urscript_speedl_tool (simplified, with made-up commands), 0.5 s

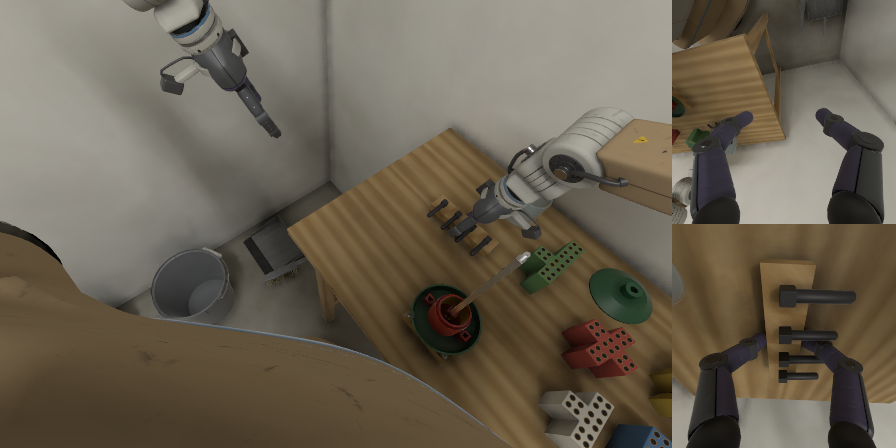R 269 577 332, -15 97 19, -78 0 -63, 37, tips 0 -27 146, 0 26 146. L -120 365 423, 31 94 16, -46 -1 89, 74, tips 0 46 146, 0 -45 147. Base. Head 23 60. Camera 596, 0 87 50, 100 0 0

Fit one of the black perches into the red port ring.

right: speedl(in_tool([0.000, 0.000, -0.009, 0.00, 0.00, 0.00]), a=5)
right: rq_move(154)
right: set_thumb([0.000, -0.008, 0.002])
right: set_index([0.000, 0.009, 0.002])
left: speedl(in_tool([0.000, 0.000, 0.000, 0.00, 0.00, 0.00]), a=5)
left: rq_move(104)
left: set_thumb([0.000, 0.000, 0.000])
left: set_index([0.000, 0.000, 0.000])
set_base([0.000, 0.000, 0.000])
set_head([0.00, 0.00])
